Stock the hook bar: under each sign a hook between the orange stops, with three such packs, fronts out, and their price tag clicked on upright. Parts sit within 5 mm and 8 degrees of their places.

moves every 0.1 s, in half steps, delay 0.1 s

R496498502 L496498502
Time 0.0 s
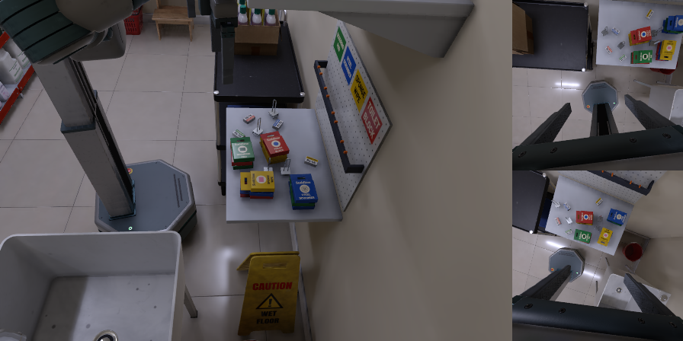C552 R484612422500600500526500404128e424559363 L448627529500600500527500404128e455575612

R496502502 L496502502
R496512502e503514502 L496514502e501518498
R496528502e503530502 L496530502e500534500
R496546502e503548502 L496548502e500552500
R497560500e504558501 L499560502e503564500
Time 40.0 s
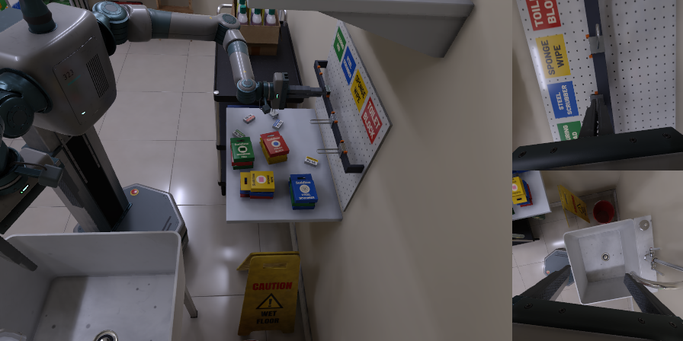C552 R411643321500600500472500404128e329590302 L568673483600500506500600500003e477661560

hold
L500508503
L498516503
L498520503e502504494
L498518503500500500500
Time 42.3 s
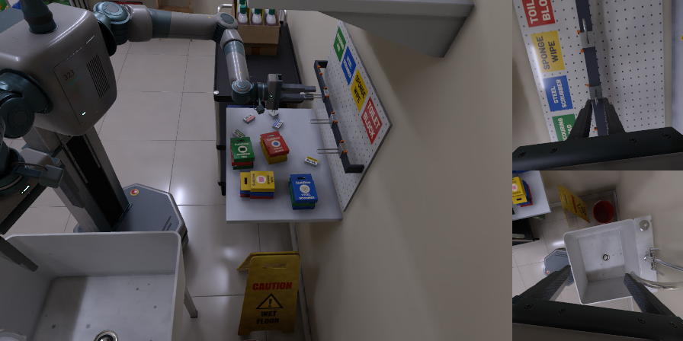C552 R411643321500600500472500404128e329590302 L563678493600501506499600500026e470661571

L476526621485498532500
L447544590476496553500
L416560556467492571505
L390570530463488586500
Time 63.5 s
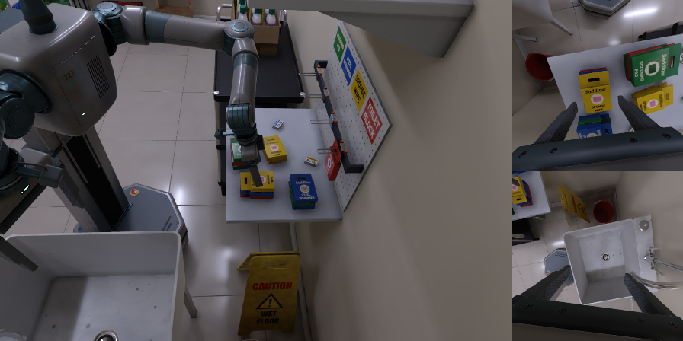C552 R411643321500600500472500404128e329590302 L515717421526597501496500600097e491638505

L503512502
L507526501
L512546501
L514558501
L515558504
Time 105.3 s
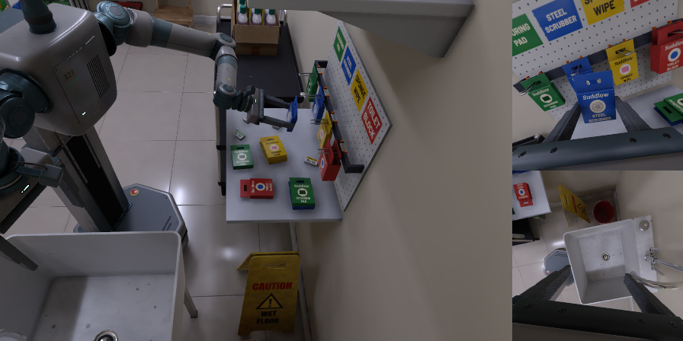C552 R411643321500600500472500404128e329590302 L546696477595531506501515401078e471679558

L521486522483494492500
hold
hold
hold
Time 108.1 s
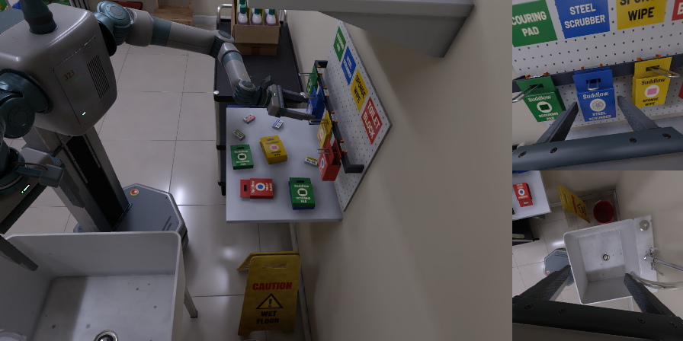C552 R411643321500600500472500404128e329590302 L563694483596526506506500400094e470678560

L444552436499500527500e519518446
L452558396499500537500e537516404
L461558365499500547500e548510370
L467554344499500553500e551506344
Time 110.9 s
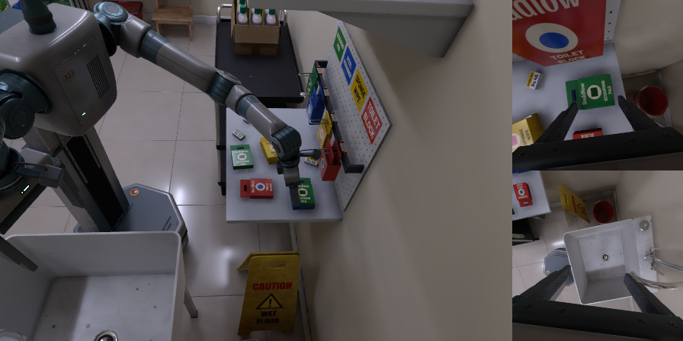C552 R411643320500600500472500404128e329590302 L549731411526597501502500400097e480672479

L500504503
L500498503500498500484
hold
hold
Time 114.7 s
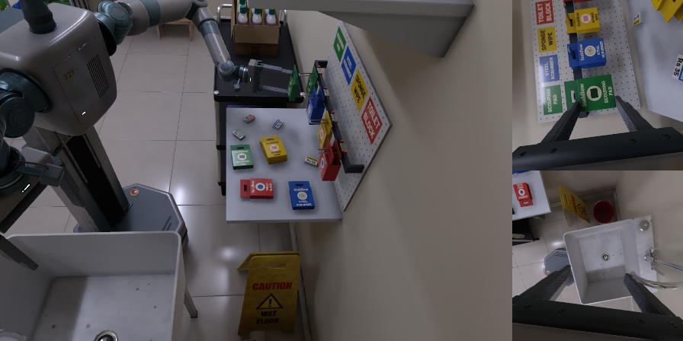C552 R411643321500600500472500404128e329590302 L546693522598501480499600500083e439657602

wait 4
L498498499
hold
L498498499
hold
hold
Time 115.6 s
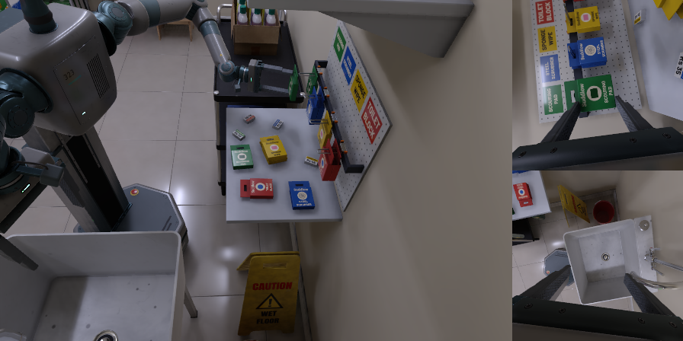C552 R411643321500600500472500404128e329590302 L546693522598500480500600500083e439657601

L513498500
L530498501
L549498503
L560498504e529506479
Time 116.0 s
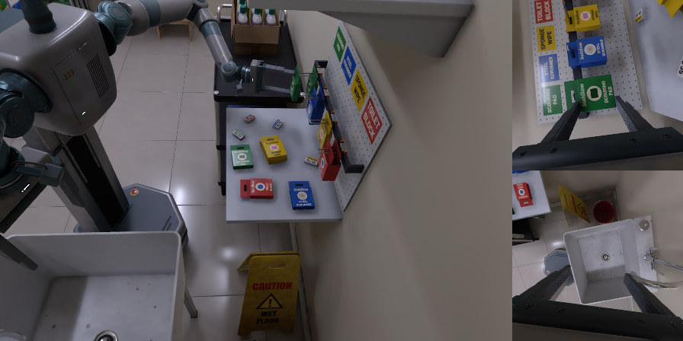C552 R411643321500600500472500404128e329590302 L550693522598500480500600500083e441658600

L559500506
L550500504
L530500503
hold
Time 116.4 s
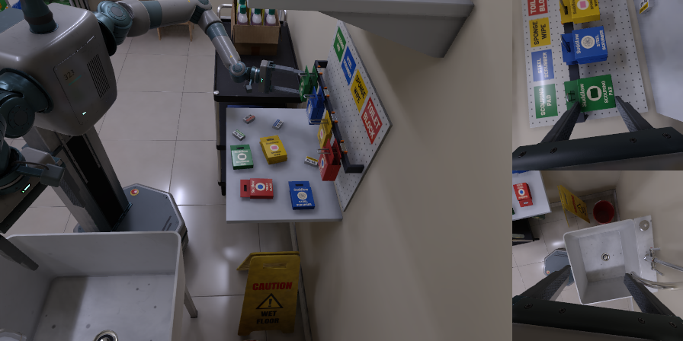C552 R411643321500600500472500404128e329590302 L559694523598500480500600500083e444659597

hold
hold
hold
L500498500500500500514
hold
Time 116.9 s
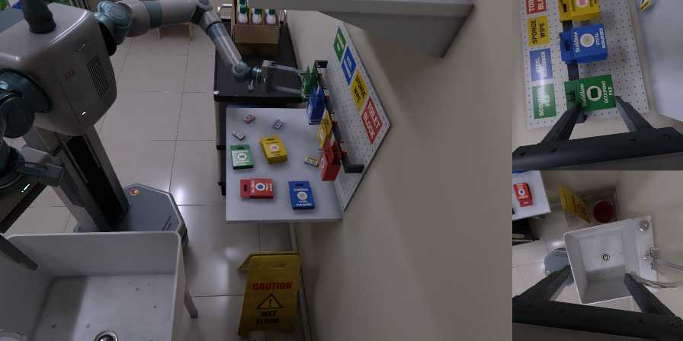C552 R411643321500600500472500404128e329590302 L559694523598500480500600500083e445659597

hold
hold
L496498502
L492498501
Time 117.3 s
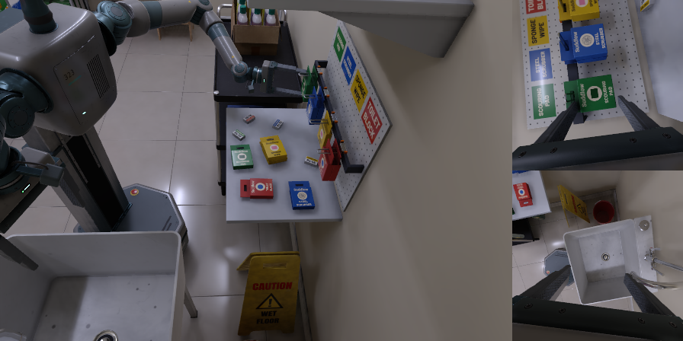C552 R411643321500600500472500404128e329590302 L560694523598500480500600500097e445659597

L482500496499500504500
L466508478498500516500
L451518459497498530500
L442532434495498545500
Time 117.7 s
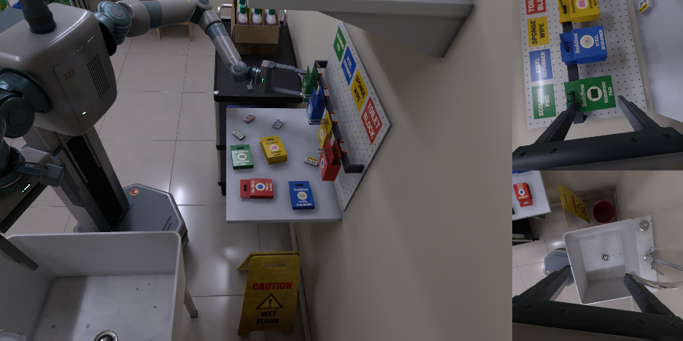C552 R411643321500600500472500404128e329590302 L558694522598502480497600500097e444658598

L439542416494496559500
L441552403495496568500e559482457
L446556394495494575500e577482441
L453560392497492579500e592478425
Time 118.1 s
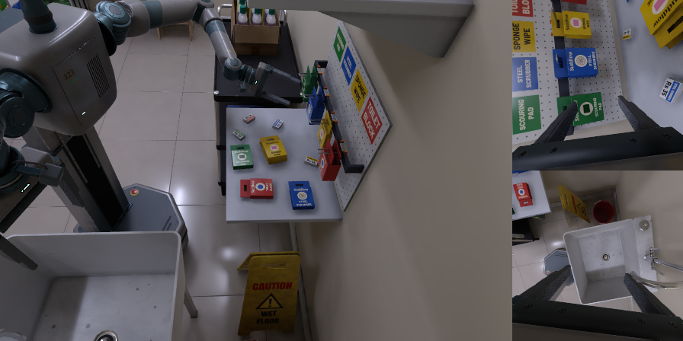C552 R411643321500600500472500404128e329590302 L548701508592534482465594496097e451655593

L455564386497488584500e606482400
L453566382498484590500e615478379
L451566375500480594500
L449562374503478596500
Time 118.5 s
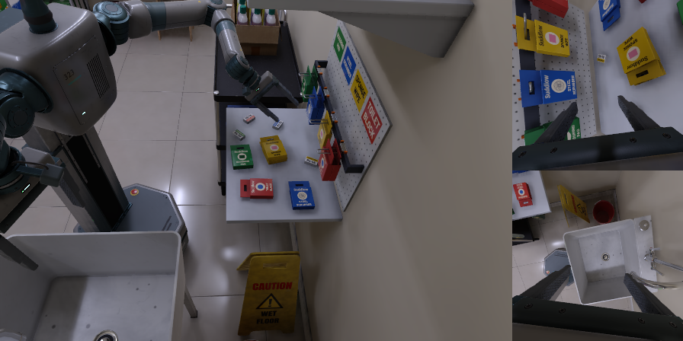C552 R411643321500600500472500404128e329590302 L542712490569571487427568490097e469653575

L448550378506476596500
L450534389507476595500
L454520413508478580500
L464510439508482565500
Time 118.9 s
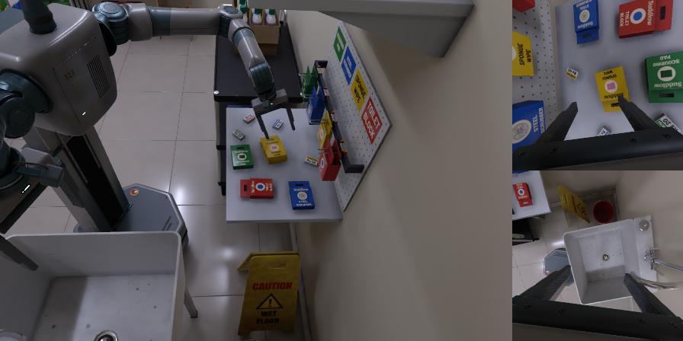C552 R411643321500600500472500404128e329590302 L535720471524597496405523480097e484651548

L474508465505488542500
L487506485503492522500
L492504497
L496502502500498503500
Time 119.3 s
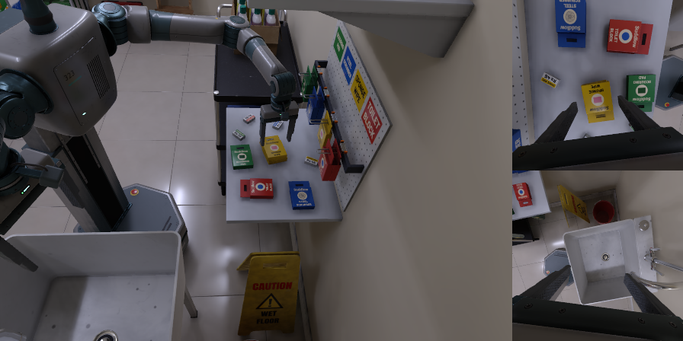C552 R411643320500600500472500404128e329590302 L531722465501600500404501474097e487651539

hold
hold
hold
hold
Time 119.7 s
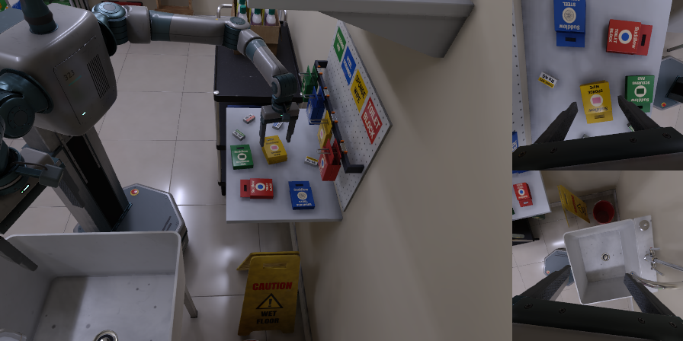C552 R411643321500600500472500404128e329590302 L531722464500600500404500473097e487652538

hold
L499498504
hold
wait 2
L499514504
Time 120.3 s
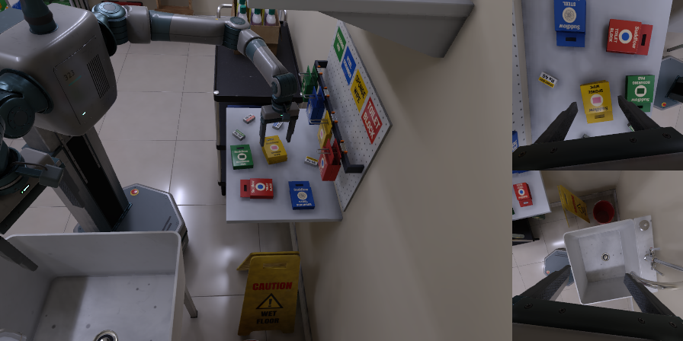C552 R411643321500600500472500404128e329590302 L531722465500600500404500473097e487652538

L502530504
L501550506
L502562504e497526490
L500558503
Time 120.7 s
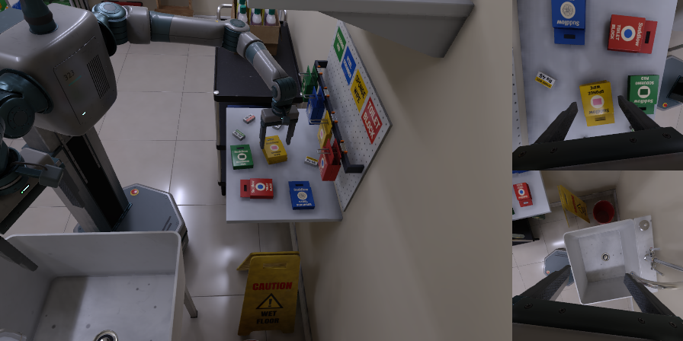C552 R411643321500600500472500404128e329590302 L531727465500600500404500473097e487654538

L500548503
R498498503 L499530502
hold
hold
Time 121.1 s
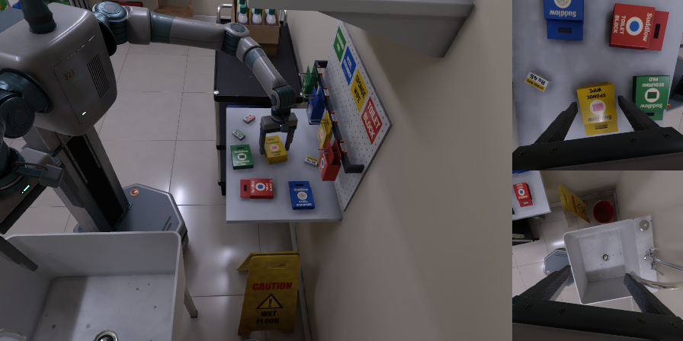C552 R411643321500600500472500404128e329590302 L532735465500600500404500473097e486657537

L499500502500500500479
hold
hold
L498498503
L498498503500500500497
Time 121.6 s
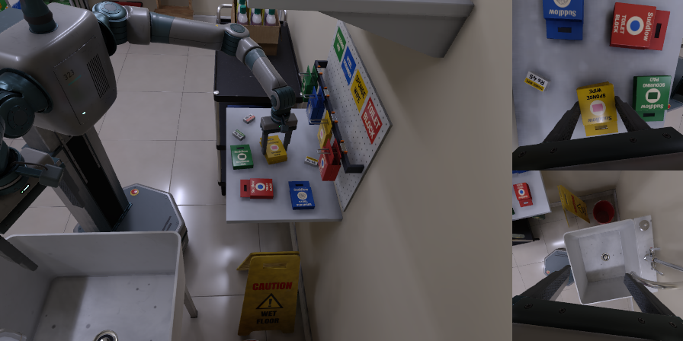C552 R411643321500600500472500404128e329590302 L532735465500600500404500473078e486658537

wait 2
L499492502
L500486500499504494500
L507474498501516486500
L511466496504530472500
L519462492509548459500
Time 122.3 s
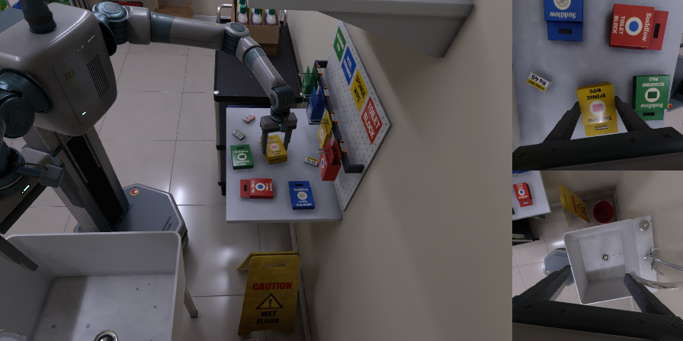C552 R411643321500600500472500404128e329590302 L532733465504600500403504477078e486656538

L524462489515562446500
L527462485523570439500
L531458483531574435500
L531454483538572436500
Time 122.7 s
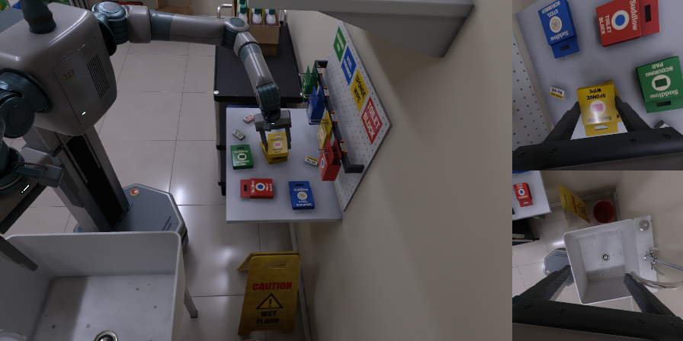C552 R411643321500600500472500404128e329590302 L536727463534594503406533512078e486652541

L532452485543568435500e508470486
L532448485549564434500e511470473
L532444485556560435500e512474469
L531440486562554434500e513480454
